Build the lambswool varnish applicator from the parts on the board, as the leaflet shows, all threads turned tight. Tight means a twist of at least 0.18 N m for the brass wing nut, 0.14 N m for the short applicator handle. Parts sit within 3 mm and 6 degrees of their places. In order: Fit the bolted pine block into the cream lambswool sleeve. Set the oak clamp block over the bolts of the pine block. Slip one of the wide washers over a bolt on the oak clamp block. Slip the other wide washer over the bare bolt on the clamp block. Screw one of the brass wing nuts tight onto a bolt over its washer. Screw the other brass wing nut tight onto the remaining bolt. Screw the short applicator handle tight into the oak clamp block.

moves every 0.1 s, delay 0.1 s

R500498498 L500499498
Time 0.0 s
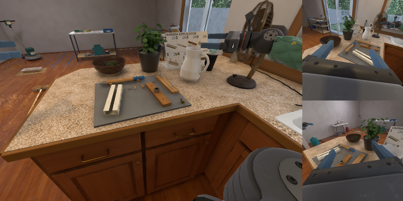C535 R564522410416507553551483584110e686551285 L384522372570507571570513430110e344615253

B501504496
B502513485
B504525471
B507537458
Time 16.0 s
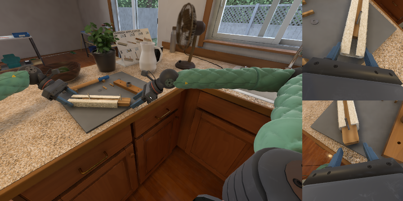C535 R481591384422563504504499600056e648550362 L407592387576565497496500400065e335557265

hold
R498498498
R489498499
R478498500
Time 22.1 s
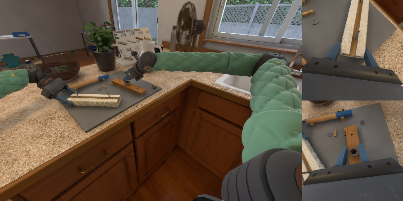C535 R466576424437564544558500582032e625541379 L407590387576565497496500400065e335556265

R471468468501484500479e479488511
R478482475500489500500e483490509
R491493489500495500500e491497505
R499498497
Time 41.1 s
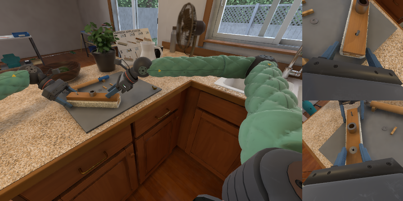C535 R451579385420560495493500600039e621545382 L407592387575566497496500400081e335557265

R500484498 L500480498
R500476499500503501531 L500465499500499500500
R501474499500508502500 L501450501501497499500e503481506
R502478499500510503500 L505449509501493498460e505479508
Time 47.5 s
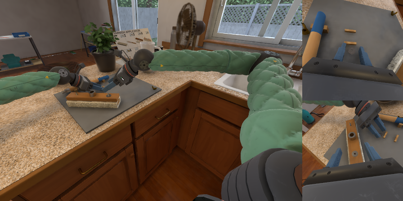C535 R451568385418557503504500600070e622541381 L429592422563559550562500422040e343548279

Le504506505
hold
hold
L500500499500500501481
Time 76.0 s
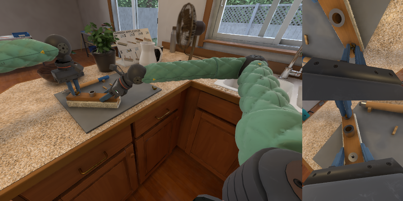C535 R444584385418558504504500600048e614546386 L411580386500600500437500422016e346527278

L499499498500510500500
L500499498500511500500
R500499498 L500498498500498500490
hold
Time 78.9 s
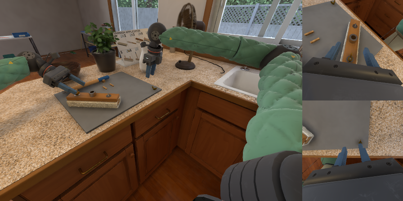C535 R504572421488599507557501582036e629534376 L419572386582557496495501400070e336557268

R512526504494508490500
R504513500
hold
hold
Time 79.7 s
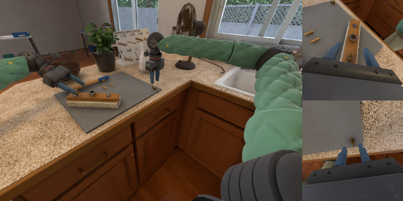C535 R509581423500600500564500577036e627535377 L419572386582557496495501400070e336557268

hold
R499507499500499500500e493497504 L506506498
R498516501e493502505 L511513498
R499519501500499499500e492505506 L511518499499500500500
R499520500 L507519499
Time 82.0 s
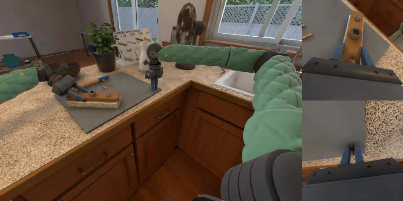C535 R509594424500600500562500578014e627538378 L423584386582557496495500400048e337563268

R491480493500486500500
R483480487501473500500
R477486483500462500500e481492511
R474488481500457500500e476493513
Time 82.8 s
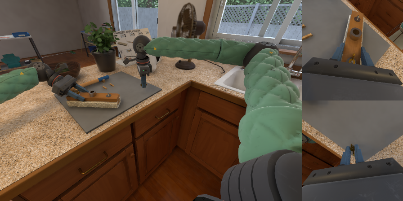C535 R492583412500600500470500595014e616532384 L423584386582557496495500400048e337563268

R472488479500453501500e473494512
R472488479500453501500e471494512
R472487480500454500500e471496512
R473488480500454500500e470495511
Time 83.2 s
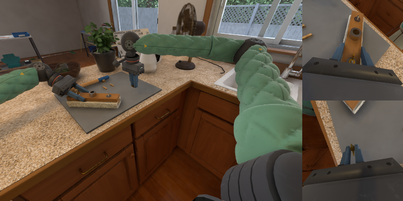C535 R480579404500600500415500553014e606530388 L423584386582557496495500400048e338563268

R472487479500453500500
R473487480500454500500
R473487480500454500500e468498510
R472487480500454500500e467498510
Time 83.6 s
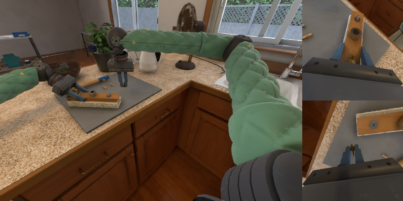C535 R467573395500600500403500478014e593527392 L424583386582557496495500400048e338563269

R472487479500454500500e466498509
R474489480500456500500e468499508
R477490482500460500500e470501507
R482494486500470500500e475503506
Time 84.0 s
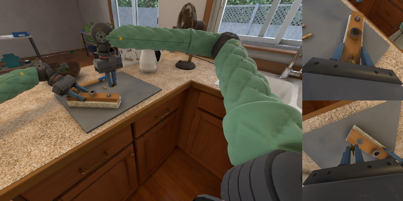C535 R455568387500600500437500422014e581525395 L424584386582557496495500400048e338563269

R489499491500481500500e483504504
R495500495500490500500
hold
hold
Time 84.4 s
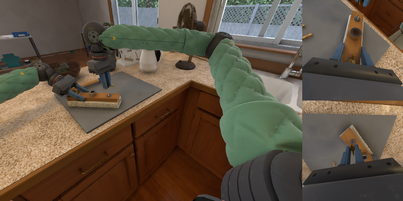C535 R452569384500600500452500412014e577525396 L424584386582557496495500400048e338563269

R499498498500500500500
R499498498
hold
hold
R499506498
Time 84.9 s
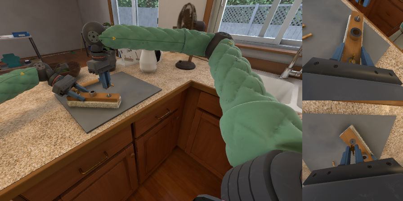C535 R452569384500600500453500412014e577525396 L424584386582557496495500400048e338563269

R499514498
R499516499
R499512498
R500506498
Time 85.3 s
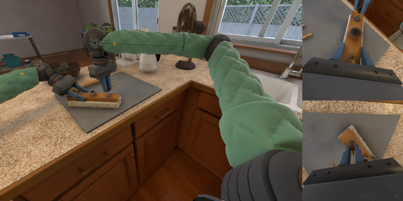C535 R452574384500600500453500412014e577528396 L424584386582557496495500400048e338563269

hold
hold
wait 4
R499498498501500500500
hold
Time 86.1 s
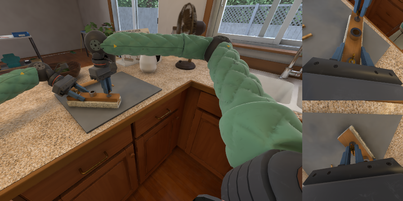C535 R452576384500600500453500412014e577529397 L424584386582557496495500400048e338563269

R499500499
R500502499
R500504498
R500504498
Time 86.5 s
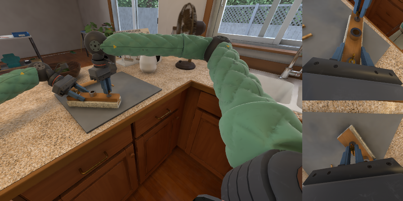C535 R452577384500600500453500412014e577529397 L424584386582557496495500400048e338563269

R500498498
hold
R499498499
hold
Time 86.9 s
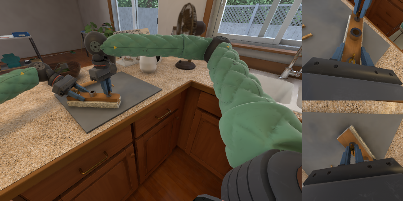C535 R452577384500600500453500412014e577529397 L424584386582557496495500400048e338563269

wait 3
R500499498
R500500498
R500501499
hold
hold
R499501499
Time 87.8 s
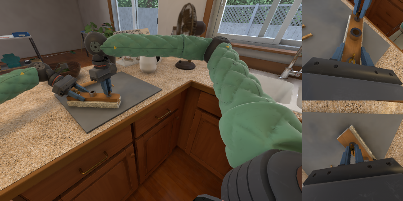C535 R452577384500600500453500412014e577529397 L424584386582557496495500400048e338563269

hold
hold
R500501499
R501501499
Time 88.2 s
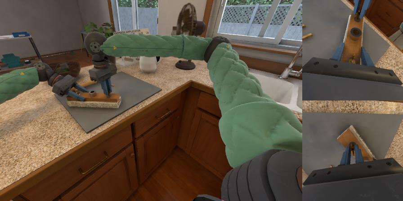C535 R452577384501600500453501412014e577530397 L424584386582557496495500400048e338563269

R500500498
R499498497
R499499497
R499500498
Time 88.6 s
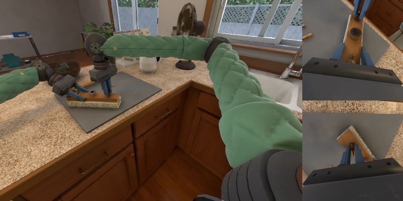C535 R452578384500600500453501412014e577530397 L424584386582557496494500400048e338563269

R499501499
R499501499
R500501499
hold
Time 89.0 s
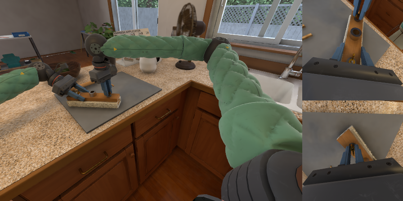C535 R452578384501600500453501412014e577530397 L424584386582557496495500400048e338563269

R500500498
R500500498
R500501498
hold
R500502499
hold
R500501499
hold
hold
R500499499
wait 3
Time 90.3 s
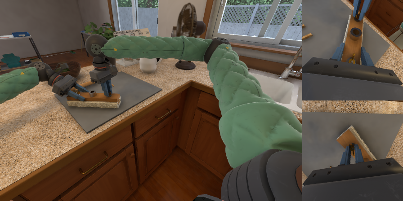C535 R452579384500600500453500412014e577531397 L424584386582558496495500400048e338563269

hold
R500499499500522500500
R500499498500545500500e496499501
R500499498500553500500
R500499498500553500530e495496500
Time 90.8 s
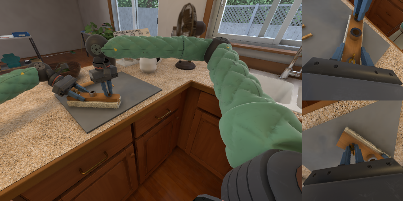C535 R452579384500600500420500440014e577530397 L424584386582558496494500400048e338563269

R500499498500540500500
R500499498500519500500
hold
hold
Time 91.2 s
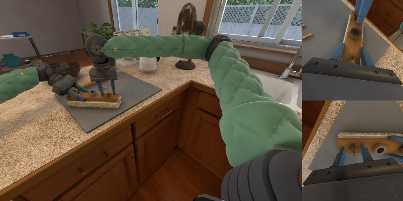C535 R452579384500600500402500482044e577528396 L424584386582558496494500400048e338563269

hold
R504494509
R509491518
R515493520500498500500
R518497515501495500500
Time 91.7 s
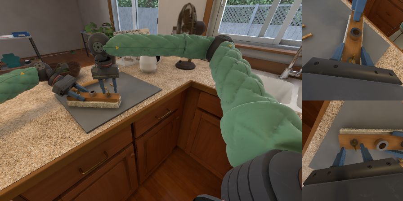C535 R454578388500600500402500481044e580528396 L424584386582558496495500400048e338563269

R520498502501493500500e515503497
R520498488500493500500e515503497 L499499498
R514498476500494500500e507501498
R505499471500494500500
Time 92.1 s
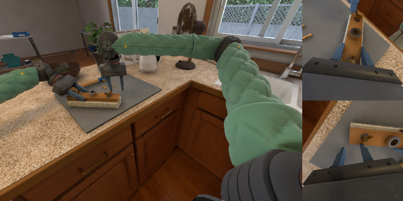C535 R462577390500600500404500473044e588529394 L424584386582557495494500400048e338563268

R492499474500493499500
R482498482500493499500
R476498496500494500500
R475499509500494501500
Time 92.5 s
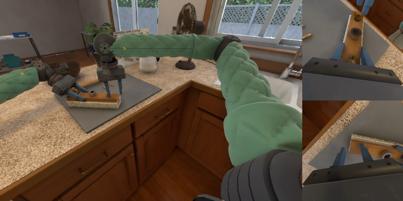C535 R460577381501600500407501464043e585528395 L423584386582557495494500400048e338563269

R481499522500494500500
R490499528500493500500e488503503
R503498527500493500500
R514497520500494501500
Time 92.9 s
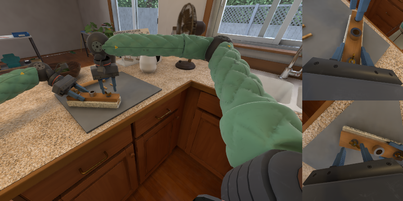C535 R453577390500600500411500454044e579529396 L424584386582557495495500400048e338563269

R522498507501494501500
R524499494501494500500
R519498480500494499500
R511498473500494499500
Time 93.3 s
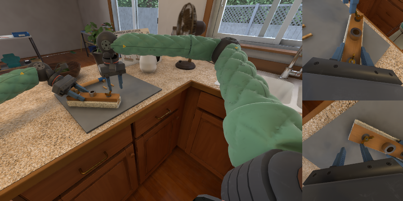C535 R461577392500600500416500446044e588530394 L424584386582557496495500400048e338563269

R499498473500493500500
R487499478500493500500e482497504
R478499490500494500500
R473499503500494500500
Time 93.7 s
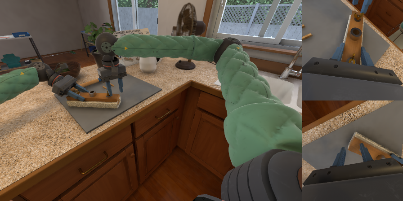C535 R459577383500600501422500438044e583529395 L423583386582557495494500400048e338563269

R475498516500493500500
R482498525500494500500
R495499526500494500500
R508499522500494500500
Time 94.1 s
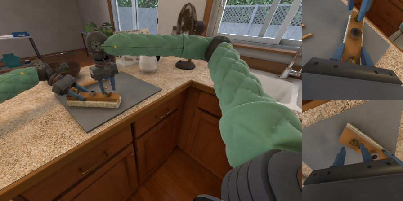C535 R451577389500600500427500432044e577529397 L424583386582557496495500400048e338563269

R519498512501494500500
R525498500501494501500e521502496
R524499486500493500500
R519499478500493500500
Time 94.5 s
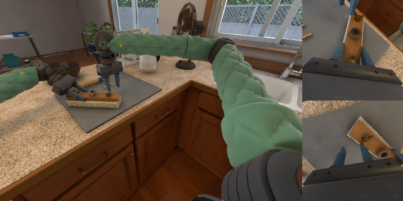C535 R457577395500600500434500425044e584530395 L424583386582557496495500400048e338563269

R506498475500494500500
R493498476500494500500
R479498484500493499500
R472499495500493499500
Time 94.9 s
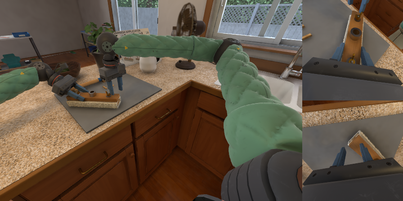C535 R460577386499600500441500419043e586531395 L423583386582557495494500400048e338563269

R470499508500494500500
R476499519500494501500e475502505
R488498524500494501500e486503503
R502498523500494500500e498504501
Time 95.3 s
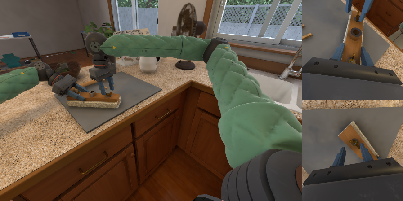C535 R450578389500600500450500414044e575530397 L424584386582557495494500400048e338563269

R515499516500494500500
R524498507501494500500
R527498493501494500500
R524498483501493500500
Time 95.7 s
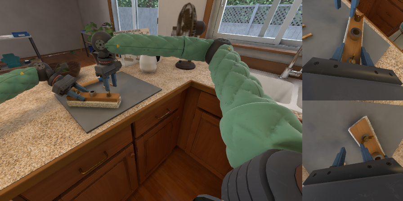C535 R454578396500600500458500409044e581531396 L424583386582557496495500400048e338563269

R511498477500493500500
R498498475500494500500
R484499480500494500500e478499505
R474499488500493499500e469498507
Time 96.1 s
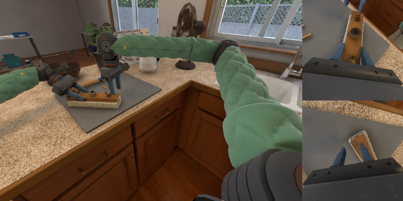C535 R460577388499600501467500406043e585532395 L423583386582557495494500400048e338563269

R471499501500493499500e466500507
R475499509500494500500e473501505
R492498501
R509498487
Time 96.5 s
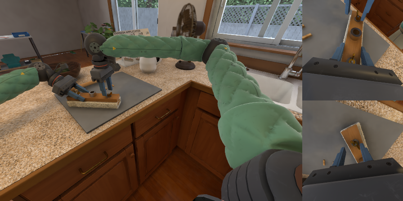C535 R449578388500600500476501403044e575531398 L424584386582557495494500400048e338563269

R512498487
R504498494
hold
hold
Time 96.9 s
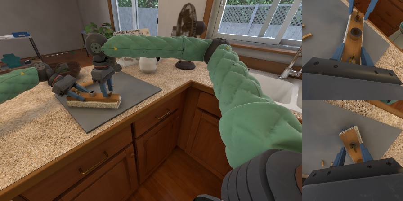C535 R452578384500600501477501403044e577531397 L423584386582557495494500400048e338563269

hold
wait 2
R500502498500500500466
R500505498
R500504498
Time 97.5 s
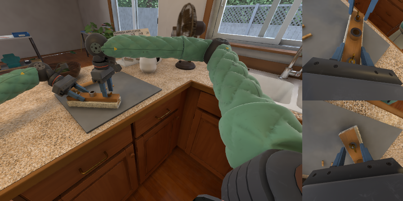C535 R452579384500600500477500403032e577532397 L424584386582557495494500400048e338563269

R500500498500503500500
R500499499500521500500
R500499499500541500500e495497500
R500499499500550500500
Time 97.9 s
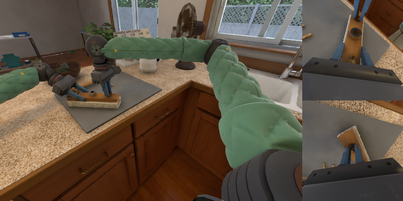C535 R452579384500600500464500407014e577532397 L424584386582557495494500400048e338563269

R500499499500552500500
R500499499500551500500e496495500
R500499498500551500500
R500499498500550500500
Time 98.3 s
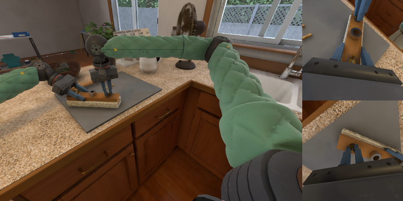C535 R452579384500600500410500457014e577528397 L424583386582557495494500400048e338563269

R500499498500551500500e495495500
R500499498500552500500
R500499498500550500500
R500499498500551500500e495496500
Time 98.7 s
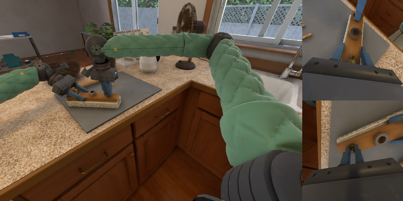C535 R452579384500600500405500532014e578525396 L424583386582557495494500400048e338563269

R500499498500551500500
R500499498500551499500
R500499498500551499500e494494500
R500499498500551500500
